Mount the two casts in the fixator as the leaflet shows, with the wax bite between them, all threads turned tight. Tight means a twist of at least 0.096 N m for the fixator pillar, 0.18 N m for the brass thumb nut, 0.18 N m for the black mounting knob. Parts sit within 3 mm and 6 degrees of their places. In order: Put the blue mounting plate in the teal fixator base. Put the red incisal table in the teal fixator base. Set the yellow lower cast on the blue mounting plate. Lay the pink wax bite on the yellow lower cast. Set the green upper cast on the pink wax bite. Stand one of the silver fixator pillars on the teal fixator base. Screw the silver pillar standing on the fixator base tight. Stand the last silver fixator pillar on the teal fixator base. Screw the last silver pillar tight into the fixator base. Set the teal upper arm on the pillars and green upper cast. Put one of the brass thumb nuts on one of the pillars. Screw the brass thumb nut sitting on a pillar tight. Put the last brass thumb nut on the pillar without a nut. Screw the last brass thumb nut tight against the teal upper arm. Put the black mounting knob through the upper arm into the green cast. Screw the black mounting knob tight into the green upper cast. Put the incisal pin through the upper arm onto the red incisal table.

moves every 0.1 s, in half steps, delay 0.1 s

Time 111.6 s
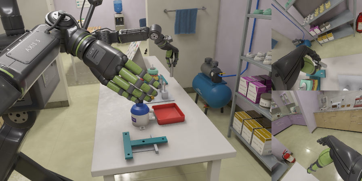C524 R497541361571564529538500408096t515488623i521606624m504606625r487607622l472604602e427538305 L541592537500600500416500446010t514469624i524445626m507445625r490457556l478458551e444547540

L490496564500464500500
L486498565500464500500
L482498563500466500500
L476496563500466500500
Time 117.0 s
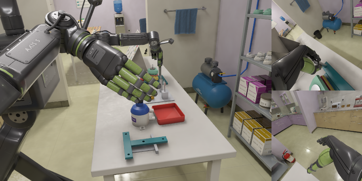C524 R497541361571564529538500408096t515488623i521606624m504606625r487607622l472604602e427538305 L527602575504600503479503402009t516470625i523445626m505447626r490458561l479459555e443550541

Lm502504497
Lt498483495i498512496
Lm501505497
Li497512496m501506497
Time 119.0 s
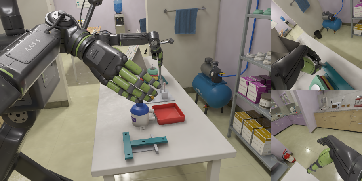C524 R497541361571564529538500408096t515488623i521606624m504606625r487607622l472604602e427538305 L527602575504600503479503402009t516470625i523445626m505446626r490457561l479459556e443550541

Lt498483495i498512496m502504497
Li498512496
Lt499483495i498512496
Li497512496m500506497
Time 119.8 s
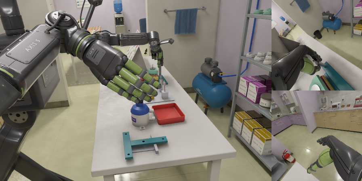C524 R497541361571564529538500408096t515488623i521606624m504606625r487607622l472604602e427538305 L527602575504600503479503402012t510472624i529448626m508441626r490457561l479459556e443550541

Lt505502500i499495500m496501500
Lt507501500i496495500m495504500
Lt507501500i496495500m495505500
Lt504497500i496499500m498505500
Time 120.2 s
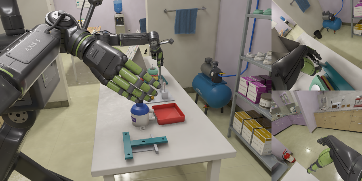C524 R497541362571564529538500408096t515488623i521606624m504606625r487607622l472604602e427538305 L527602575504600503479503402017t516474624i527442626m502443625r490457561l479459556e443550541

Lt501489498i496506498m502507498
Lt499483497i496512497m504509497
Lt495484496i497513496m504506498
Lm502504499
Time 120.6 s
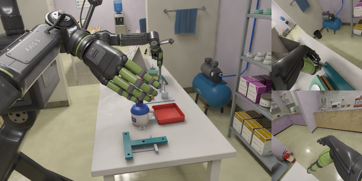C524 R497541362571564529538500408096t515488623i521606624m504606625r487607622l472604602e427538305 L527602575504600503479503402008t517470624i523444625m503449625r490457561l479459556e443550541

Lm502503499
Lt497484495m501503498
Li499512496m502504497
Lt498483495
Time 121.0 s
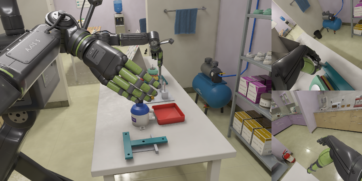C524 R497541362571564529538500408096t515488623i521606624m504606625r487607622l472604602e427538305 L527602575503600503479503402009t515470625i523445626m506446626r490457561l479459556e443550541

Li498512496m501505497
Lt499483495i497512496m501505497
hold
Lt499500500i501501500m501499500
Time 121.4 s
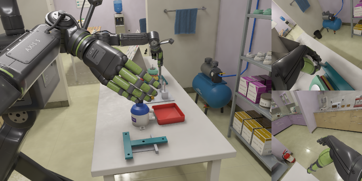C524 R497541362571564529538500408096t515488623i521606624m504606625r487607622l472604602e427538305 L527602575504600503479503402008t511469624i526448626m509444626r490457561l479459556e443550541

Lt500502500i503498500m499498499
Lt499504500i504497500m497496499
Lt500503500i503497500
Lt503503500i500496500m496500500
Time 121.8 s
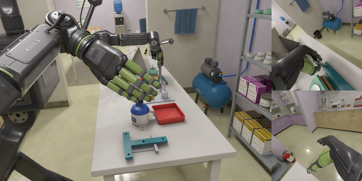C524 R497541362571564529538500408096t515488623i521606624m504606625r487607622l472604602e427538305 L527602575504600503479503402014t510472624i530447625m507441625r490457561l479459556e443550541

Lt506502500i497495500m495503500
Lt508501500i495495500m495505500
Lt505498500i496498500m497505500
Lt502492499i496504499m501506499
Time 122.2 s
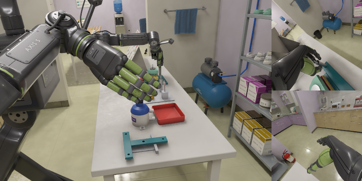C524 R497541362571564529538500408096t515488623i521606624m504606625r487607622l472604602e427538305 L527602575504600503479503402017t517475624i526441626m501444625r490457561l479459556e443550541

Lt500485497i496510498m503508498
Lt499482496i496512497m504509497
Lt496485496i497512496m503504499
Lt496485496
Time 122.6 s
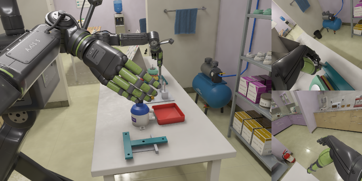C524 R497541362571564529538500408096t515488623i521606624m504606625r487607622l472604602e427538305 L527602575504600503479503402009t517470624i522444626m505448625r490457561l479459556e443550541

Li499512495m501503498
Lt496484495i500512496
Lt497483495m501503498
Lt497483495i499512496m501504497
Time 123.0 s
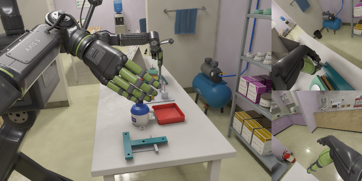C524 R497541362571564529538500408096t515488623i521606624m504606625r487607622l472604602e427538305 L527602575504600503479503402009t515470624i524446626m506446626r490457561l479459556e443550541

Li498512496m501505497
Lt500483495
Li496511496m501506497
Lt500501500i502499500m500499499
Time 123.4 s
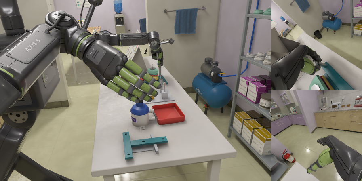C524 R497541362571564529538500408096t515488623i521606624m504606625r487607622l472604602e427538305 L527602575504600503479503402008t510469624i526449625m509444626r490457561l479459556e443550541

Lt500504500i504497500m498496499
Lt500505500i504497500
Lt502504500i502496500m496499500
Lt505502500i498495500m495502500
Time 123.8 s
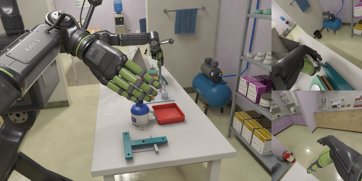C524 R497541362571564529538500408096t515488623i521606624m504606625r487607622l472604602e427538305 L527602575504600503479503402015t510473624i530446625m507440625r490457561l479459556e443550541

Lt507501500i496495500m494504500
Lt507500500i496496500m496504500
Lt504495500i496501500m499505500
Lt501488498i496507498m503508498
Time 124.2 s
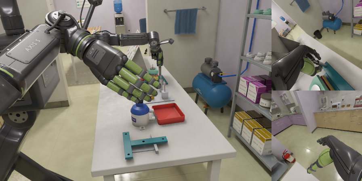C524 R497541362571564529538500408096t515488623i521606624m504606625r487607622l472604602e427538305 L527602575504600503479503402017t518474624i526441625m501444625r490457561l479459556e443550541

Lt499482496i496512497m504510497
Lt495484496i497512496m503506498
Lm502504498
Li498512496m502503498
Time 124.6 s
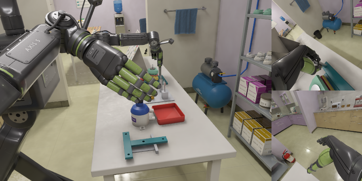C524 R497541362571564529538500408096t515488623i521606624m504606625r487607622l472604602e427538305 L527602575504600503479503402009t517470624i522444625m504448625r490457561l479459556e443550541

Li499512496
Lt497484495
Lt498483495i499512496m501504497
Lt498483495i498512496m501505497
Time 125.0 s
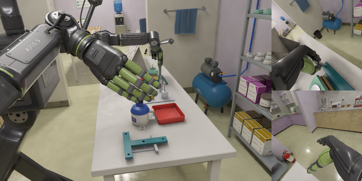C524 R497541362571564529538500408096t515488623i521606624m504606625r487607622l472604602e427538305 L527602575504600503479503402009t514470624i524446625m506446626r490457561l479459556e443550541

Lm501505497
Lt500483495i497511496m501506497
Lt500500501i501500500m501500499
Lt500503500i504498500m499497499
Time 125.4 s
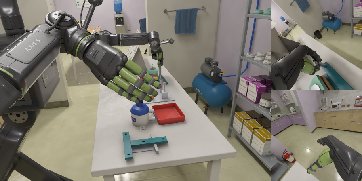C524 R497541362571564529538500408096t515488623i521606624m504606625r487607622l472604602e427538305 L527602575504600503479503402008t510469624i526449625m509443626r490457561l479459556e443550541

Lt500505500i504496500m497496499
Lt501504500m496498500
Lt504503500i499496500m495501500
Lt507501500i497495500m495504500
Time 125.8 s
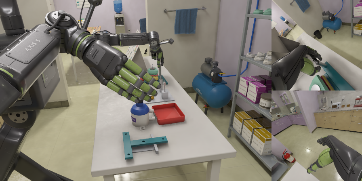C524 R497541362571564529538500408096t515488623i521606624m504606625r487607622l472604602e427538305 L527602575504600503479503402016t510474624i530446625m506440625r490457561l479459556e443550541

Lt507500500i495495500m495505500
Lt505497500i496498500m498505500
Lt502491499i496505499m502506499
Lt500484497i496511498m504509497
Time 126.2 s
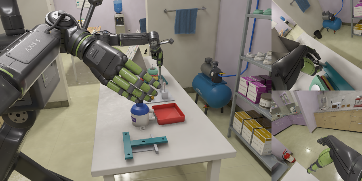C524 R497541362571564529538500408096t515488623i521606624m504606625r487607622l472604602e427538305 L527602575504600503479503402014t518473624i525441625m501445625r490457561l479459556e443550541

Lt499482496i497512497m504509497
Lt495485496i498512496m502504498
hold
Li498512496m501503498
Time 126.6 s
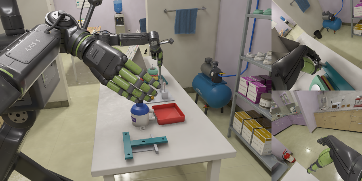C524 R497541362571564529538500408096t515488623i521606624m504606625r487607622l472604602e427538305 L527602575504600503479503402009t517470625i523445625m505448625r490457561l479459556e443550541

Lt497484495
Li498512496m502504497
Lt498483495
Li498512496m501505497
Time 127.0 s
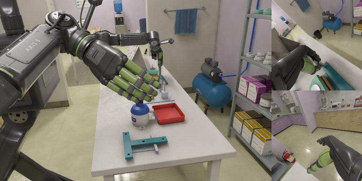C524 R497541362571564529538500408096t515488623i521606624m504606625r487607622l472604602e427538305 L527602575504600503479503402009t514470625i524446626m507445626r490457561l479459556e443550541

Li498512496m501505497
hold
Lt499502500i503500500m499498500
Lt500505500i504497500m497496499
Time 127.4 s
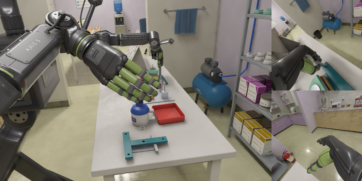C524 R497541361571564529538500408096t515488623i521606624m504606625r487607622l472604602e427538305 L527602575504600503479503402008t510469624i526449625m510443626r490457561l479459556e443550541

Li504496500
Lt503503500i501496500m496499500
Lt506502500i498495500m495503500
Lt507501500i496495500m494505500
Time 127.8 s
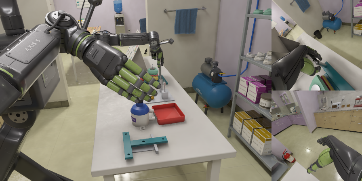C524 R497541362571564529538500408096t515488623i521606624m504606625r487607622l472604602e427538305 L527602575504600503479503402017t512474624i530445625m505440625r490457561l479459556e443550541

Lt506499500i496497500m497505500
Lt503494499i496502499m500506499
Lt500486498i496508498m503508498
Lt499482496i496512497m504509497
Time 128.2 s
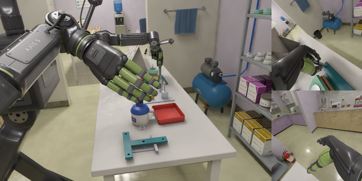C524 R497541362571564529538500408096t515488623i521606624m504606625r487607622l472604602e427538305 L527602575504600503479503402012t518471624i524443625m501447625r490457561l479459556e443550541

Lt495485497i497512497m503505499
Lt496485496m502504498
Lm501503498
Lt496484495i499512496m501503498
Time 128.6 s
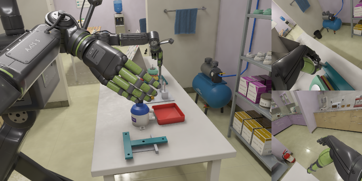C524 R497541362571564529538500408096t515488623i521606624m504606625r487607622l472604602e427538305 L527602575504600503479503402009t516470625i522445626m505447626r490457561l479459556e443550541

Lm502504498
Lt497483495i499512496m502504497
Li498512496
Li497512496m501505497
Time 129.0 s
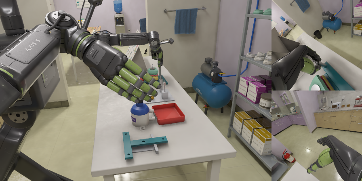C524 R497541361571564529538500408096t515488623i521606624m504606625r487607622l472604602e427538305 L527602575504600503479503402009t513470624i525447626m508444626r490457561l479459556e443550541

Lt500483495
Lt500501500i501500500m500499499
Lt500504500i504497500m498497499
Lt501505500i504496500m497497499
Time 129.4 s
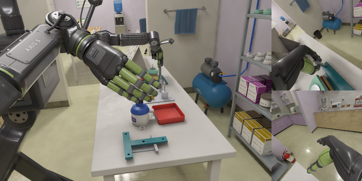C524 R497541361571564529538500408096t515488623i521606624m504606625r487607622l472604602e427538305 L527602575504600503479503402010t509470624i527449626m509442626r490457561l479459556e443550541

Lt502504500i502496500m496499500
Lt505503500i499495500m495501500
Lt507501500i496495500m495504500
Lt507500500i496495500m496504500
